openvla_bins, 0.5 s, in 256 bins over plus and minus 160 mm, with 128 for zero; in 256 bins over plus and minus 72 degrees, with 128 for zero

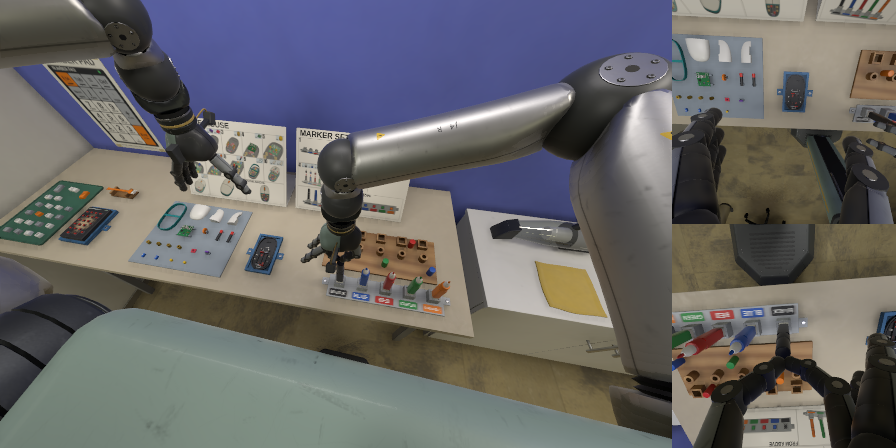R 11 87 583, 1 58 81, -99 -13 10, 0, tips 0 -7 144, 23 91 138, 0 7 145, -23 85 142. L -286 -96 532, 0 58 81, 98 17 -12, 126, tips 0 76 145, 23 -74 147, 0 -74 147, -23 -74 147. Base. Camera 705, 0 -58 -81

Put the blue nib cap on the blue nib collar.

194 115 145 128 135 138 58 128 119 129 128 132 124 128 139 130 128 133 124 128 128 128 128 128 128 255 128 128 128 128 128 128 128 128 128 128 128 128 128 128 128
